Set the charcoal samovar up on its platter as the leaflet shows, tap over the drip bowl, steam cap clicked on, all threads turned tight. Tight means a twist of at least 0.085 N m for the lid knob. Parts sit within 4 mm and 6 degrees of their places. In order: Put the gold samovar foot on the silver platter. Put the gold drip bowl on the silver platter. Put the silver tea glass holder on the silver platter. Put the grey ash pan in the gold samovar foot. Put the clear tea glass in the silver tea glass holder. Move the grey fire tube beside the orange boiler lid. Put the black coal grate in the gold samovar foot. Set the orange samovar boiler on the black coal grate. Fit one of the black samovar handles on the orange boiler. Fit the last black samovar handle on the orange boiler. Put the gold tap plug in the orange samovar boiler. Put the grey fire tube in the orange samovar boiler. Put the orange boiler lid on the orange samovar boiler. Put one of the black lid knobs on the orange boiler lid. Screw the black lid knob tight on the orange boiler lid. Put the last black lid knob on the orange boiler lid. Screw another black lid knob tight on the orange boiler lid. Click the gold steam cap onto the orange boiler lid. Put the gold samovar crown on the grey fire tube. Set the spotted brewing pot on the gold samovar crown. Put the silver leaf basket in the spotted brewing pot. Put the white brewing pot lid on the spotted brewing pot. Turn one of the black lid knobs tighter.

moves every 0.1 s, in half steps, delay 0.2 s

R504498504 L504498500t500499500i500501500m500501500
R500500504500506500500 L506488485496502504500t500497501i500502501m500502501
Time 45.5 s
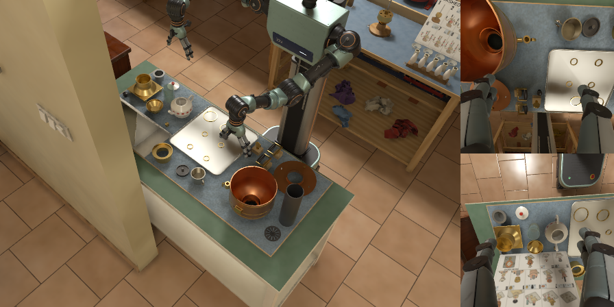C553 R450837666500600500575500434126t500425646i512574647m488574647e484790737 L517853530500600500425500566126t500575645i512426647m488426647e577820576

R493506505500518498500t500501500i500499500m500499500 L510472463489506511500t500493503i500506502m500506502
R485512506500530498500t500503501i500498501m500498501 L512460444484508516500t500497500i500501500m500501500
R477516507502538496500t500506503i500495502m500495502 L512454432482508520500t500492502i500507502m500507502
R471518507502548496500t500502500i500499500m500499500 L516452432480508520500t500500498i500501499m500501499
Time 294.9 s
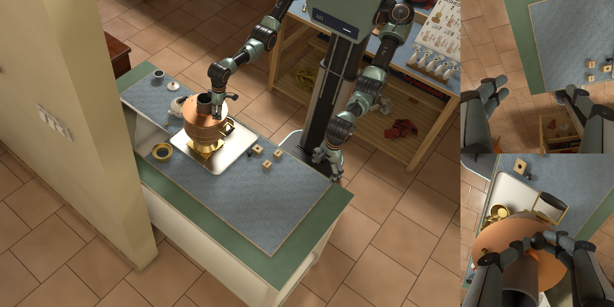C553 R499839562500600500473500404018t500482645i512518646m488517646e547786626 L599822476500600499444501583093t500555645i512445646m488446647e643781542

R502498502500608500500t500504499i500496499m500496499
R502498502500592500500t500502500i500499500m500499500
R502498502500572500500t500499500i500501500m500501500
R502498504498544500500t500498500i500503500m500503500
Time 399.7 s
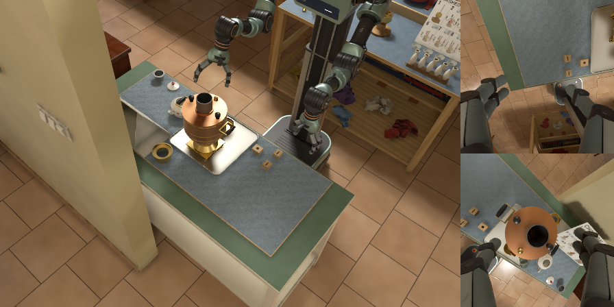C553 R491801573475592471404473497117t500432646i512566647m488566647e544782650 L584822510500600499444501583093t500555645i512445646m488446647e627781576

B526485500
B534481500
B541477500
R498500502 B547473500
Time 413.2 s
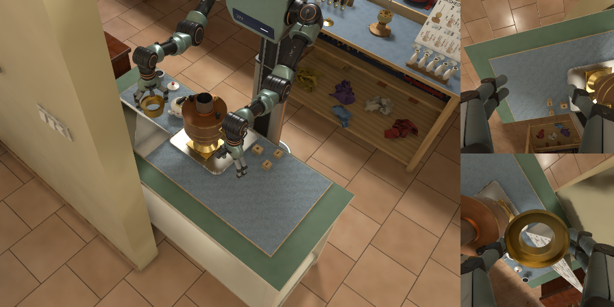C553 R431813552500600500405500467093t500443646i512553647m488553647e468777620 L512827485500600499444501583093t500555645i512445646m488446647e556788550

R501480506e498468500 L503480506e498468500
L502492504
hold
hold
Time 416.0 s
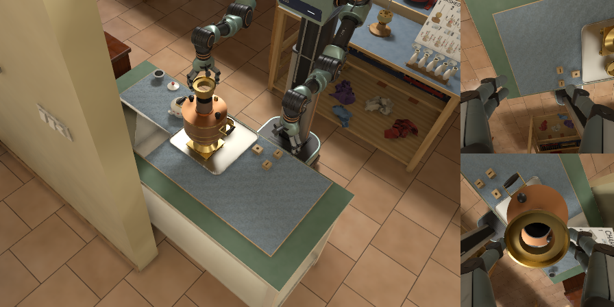C553 R484808575500600500405500467093t500443646i512553647m488553647e521770643 L566821507500600499444501583093t500555645i512445646m488446647e609781573

hold
R498510502
R500522502 L503496506
R502524502
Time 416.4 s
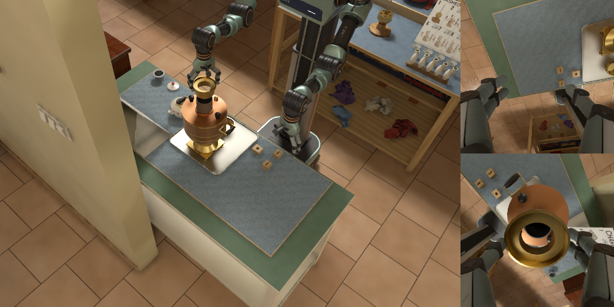C553 R483809575500600500405500467093t500443646i512553647m488553647e521770643 L565822507500600499444501583093t500555645i512445646m488446647e609781573

R502518502
R500510502
hold
hold
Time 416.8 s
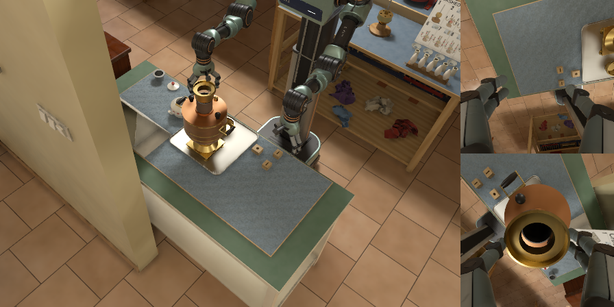C553 R483814574500600500405500467093t500443646i512553647m488553647e521770643 L565822507500600499444501583093t500555645i512445646m488446647e609781573

hold
hold
hold
R505494506
R505496507
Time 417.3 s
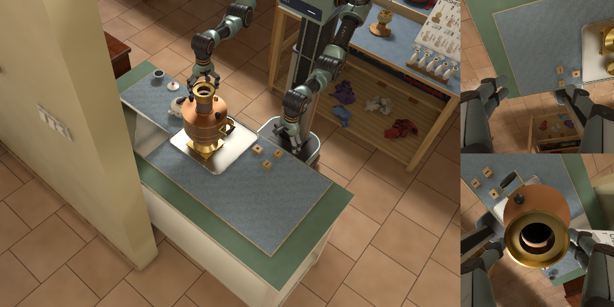C553 R483814574500600500405500468093t500443646i512553647m488553647e521770643 L565822507500600499444501583093t500555645i512445646m488446647e609781573

hold
R503496506
hold
hold
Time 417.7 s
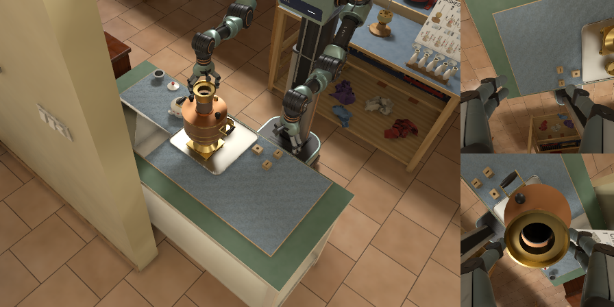C553 R483814574500600500405500467093t500443646i512553647m488553647e521771644 L565822507500600499444501583093t500555645i512445646m488446647e609781573

R502500504t500523499i500481500
R504504504500498500500
R505506506
R503508506
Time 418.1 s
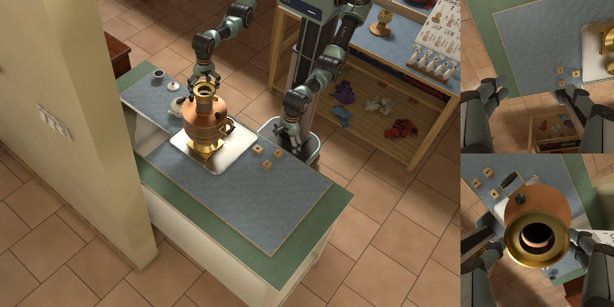C553 R484815574500600500406500467093t500443646i512553647m488553647e522771643 L565822507500600499444501583093t500555645i512445646m488446647e609781573

R501508506
R501508506
R503508506
R503508506
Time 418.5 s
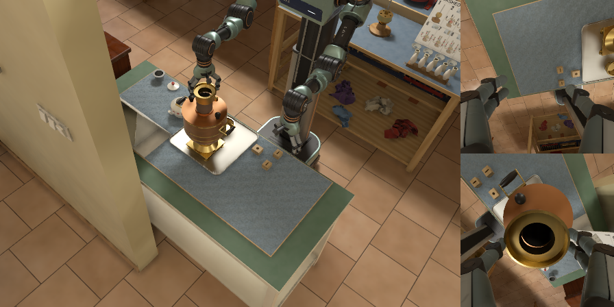C553 R484817574500600500406500467093t500443646i512553647m488553647e522772644 L565822507500600499444501583093t500555645i512445646m488446647e609781573

R502510504
R500508504
R501506506
hold
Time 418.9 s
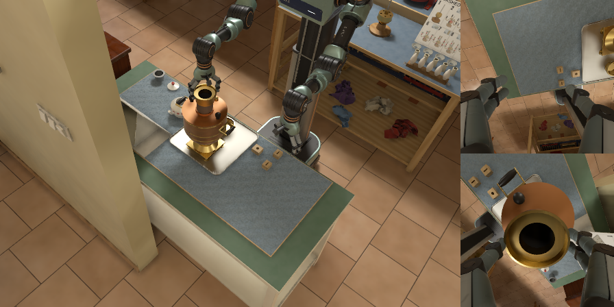C553 R484820574500600500406500467093t500443646i512553647m488553647e522772644 L565822507500600499444501583093t500555645i512445646m488446647e609781573

R503498506
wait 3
Rt500517500i500486500m500486500
Rt500506500i500495500m500495500
Rt500499500i500501500m500501500
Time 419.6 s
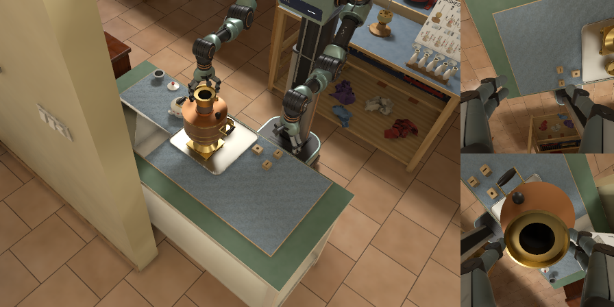C553 R484820574500600500406500467095t500442645i512554647m488554647e522773644 L565822507500600499444501583093t500555645i512445646m488446647e609781573

Rt500498500i500502500m500502500
Rt500497500i500503500m500503500
Rt500497500i500504500m500504500
Rt500495500i500506500m500506500
Rt500497500
Rt500499500
hold
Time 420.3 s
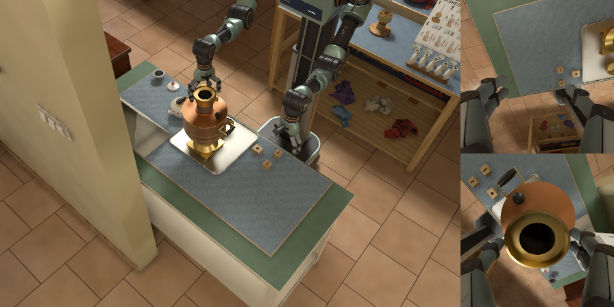C553 R484820574500600500406500467108t500436645i512561647m488561647e522773644 L565822507500600499444501583093t500555645i512445646m488446647e609781573

R500494504
R500472504
R501448506500498500500t500503500
R497438510496488498500t500507501i500497501m500497501
R488448518494476497500t500505500i500497500m500497500
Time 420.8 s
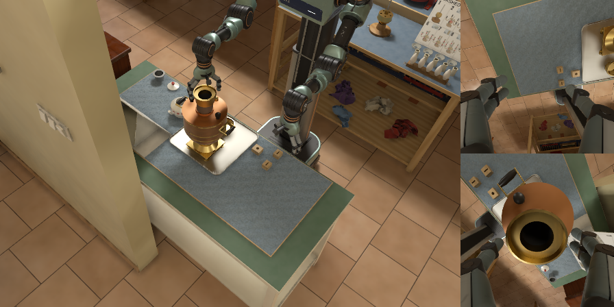C553 R484815574500600500406500466107t500437645i512561647m488561647e522771644 L565822507500600499444501583093t500555645i512445646m488446647e609781573

R466482534494470497500t500503500
R443514551494466497500t500509501i500493501m500493501
R432534560493464495500t500502500i500496500m500496500
R430536560493464495500
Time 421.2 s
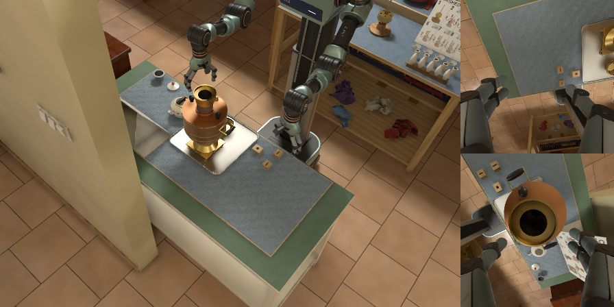C553 R477810580503600496415500447096t500444646i512557647m488557647e517774647 L566822507500600499444501583093t500555645i512445646m488446647e609781573

R432534560493466495500t500499499i500498499m500498499
R440530553493468495500t500501499i500497499m500497499
R451526546495472494500t500503500
R464518534496480496500i500497500m500497500
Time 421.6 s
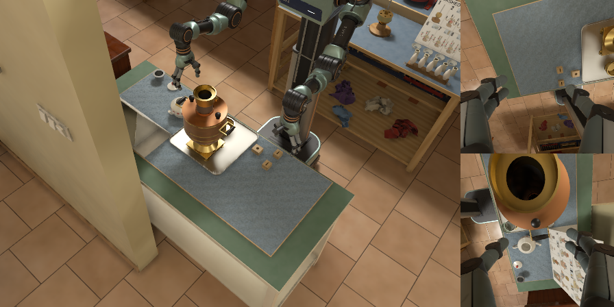C553 R462818592509599492432500427090t500446645i512553647m488553647e507778656 L565822507500600499444501583093t500555645i512445646m488446647e609781573

R482508520498490498500t500508501i500493501m500494501
R497500508500496500500t500500501i500498500m500499500
Rt500499500i500502500m500501500
hold
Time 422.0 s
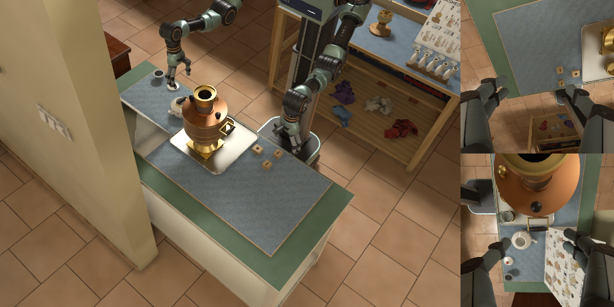C553 R457821596512599491440500420080t500451646i512548647m488548647e503778659 L565822507500600499444501583093t500555645i512445646m488446647e609781573

Ri500502500
Rm500501500
R502500502
hold
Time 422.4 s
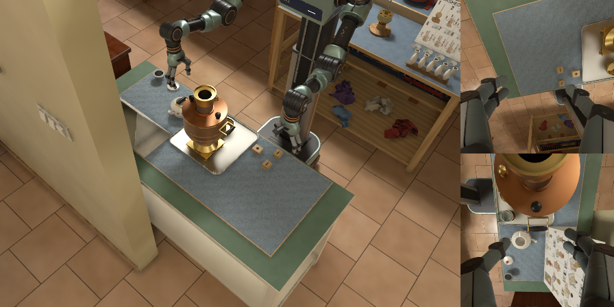C553 R457821596511599492440500420085t500448646i512551647m488550647e503778659 L565822507500600499444501583093t500555645i512445646m488446647e609781573

hold
hold
R502502504 L502502502
R502514504e498508496 L502514504e496510498
R502532504e498526496 L502532504e496528498
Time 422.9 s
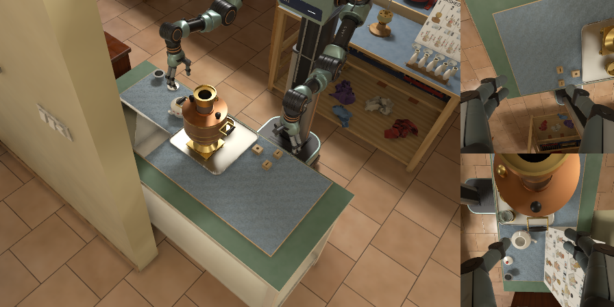C553 R457821596511599492440500420085t500448646i512551647m488551647e503777659 L565822507500600499444501583093t500555645i512445646m488446647e609781573

R500546502e498536496 L502546504e496538498
R500550502e498536498 L500550502e496538498
R502544502e498536498 L500544502e496536498
R502538504e498534496 L502536504e496534498
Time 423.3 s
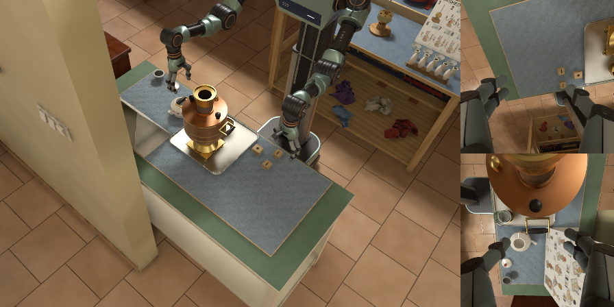C553 R457831596511599492440500420086t500448646i512551647m488551647e503786659 L565832507500600499444501583093t500555645i512445646m488446647e609790573

R503532506e498534496 L502532504e496534496
R503518506e498524496 L502520504e496524496
hold
hold
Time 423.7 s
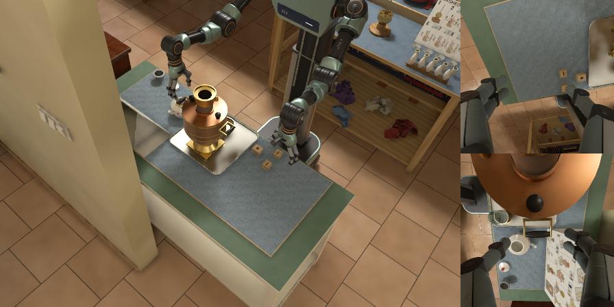C553 R457838596512599492440500420086t500448646i512551647m488551647e503793659 L565839507500600499444501583093t500555645i512445646m488446647e609796573

hold
hold
hold
R506526499500502500500
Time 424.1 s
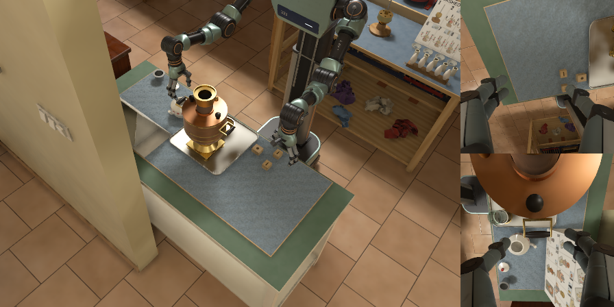C553 R457838596511599492440500420086t500448646i512551647m488551647e503794659 L565839507500600499444501583093t500555645i512445646m488446647e609798573

R508552497500504500500
R510560499
R510554499500502502500
R508542499
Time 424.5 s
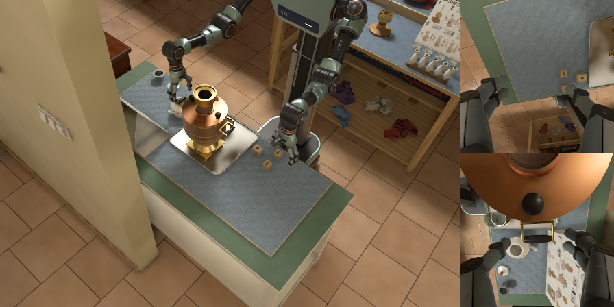C553 R458847595511599492438501421086t500448646i512551647m488551647e504796659 L565839507500600499444501583093t500555645i512445646m488446647e609798573

R506528501
R504512502
hold
hold
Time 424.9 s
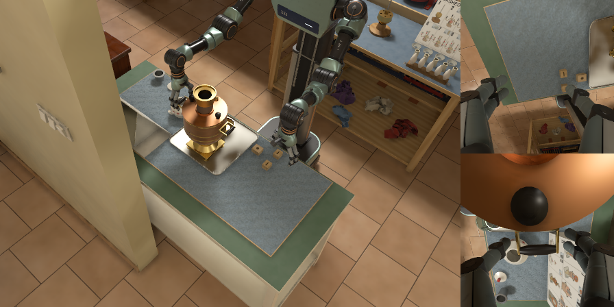C553 R458855594511599492438500422086t500448646i512551647m488551647e506798659 L565839507500600499444501583093t500555645i512445646m488446647e609798573

Rt500504500i500496500m500496500
Rt500512500i500488500m500488500
hold
Rt500508500i500488500m500488500
Rt500504500i500495500m500495500
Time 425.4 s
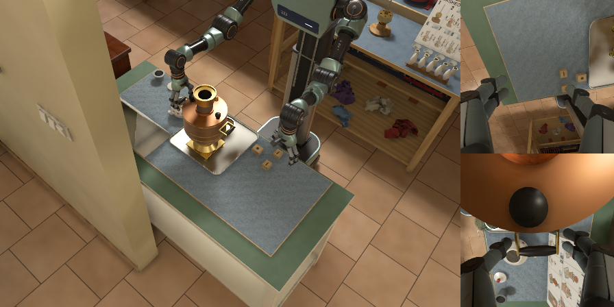C553 R458854594511599492438500422077t500453646i512546647m488546647e506798659 L565839507500600499444501583093t500555645i512445646m488446647e609798573

R503498506t500498500i500497500m500497500
Rt500508499i500491499m500491499
Rt500518497i500484497m500483497 L502496504
Rt500521496i500482497m500482497
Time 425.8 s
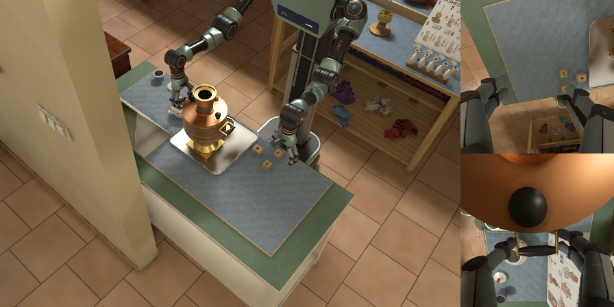C553 R458854594511599492438500422065t500457646i512540647m488540647e506798659 L565839507500600499444501583093t500555645i512445646m488446647e609798573

Rt500525495i500478496m500478496
Ri500478496
Rm500478496
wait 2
R505496507500502500500
R507496509500506500500
R507496509
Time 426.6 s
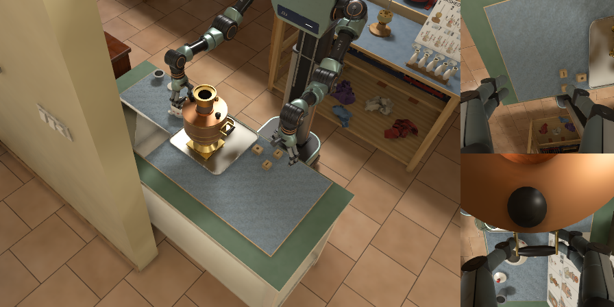C553 R458854594510599492437500422062t500459645i512538647m488538647e506798660 L565839507500600499444501583093t500555645i512445646m488446647e609798573

hold
hold
hold
R502496502
R500496502500498500500
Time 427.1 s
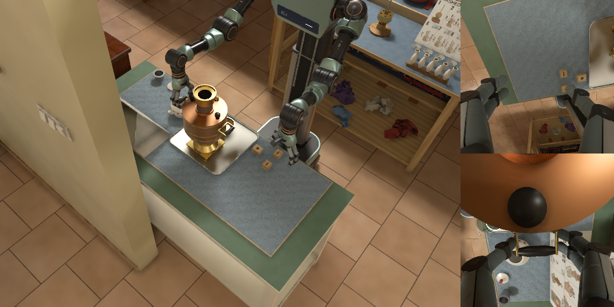C553 R459854595510599491436500423062t500459645i512538647m488538647e506800660 L565839507500600499444501583093t500555645i512445646m488446647e609798573

hold
R502496502498498500500
hold
hold
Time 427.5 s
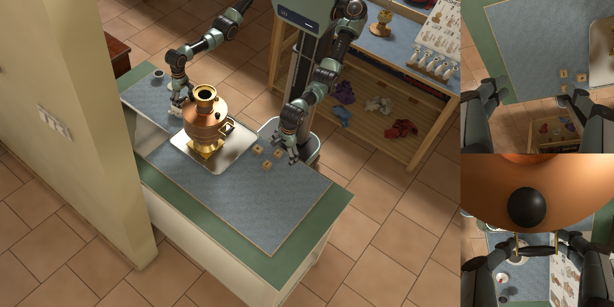C553 R459854595510599491437500423062t500459645i512538647m488538647e506799660 L565839507500600499444501583093t500555645i512445646m488446647e609798573

hold
hold
R502496502
hold
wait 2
